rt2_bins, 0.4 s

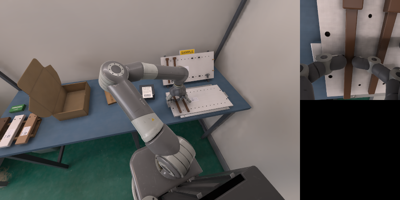R 424 -271 33, -2 -11 -99, -19 -98 11, 9, tips 0 -18 158, 30 98 176, 0 14 160, -30 102 174. Base. Head -23 53. Camera 9 128 746, 56 -24 -79, -39 -92 0

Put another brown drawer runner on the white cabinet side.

0 128 128 125 128 128 128 255 128 128 128 128 128 128 128 128 128 128 128 128 128 128 128 128 128
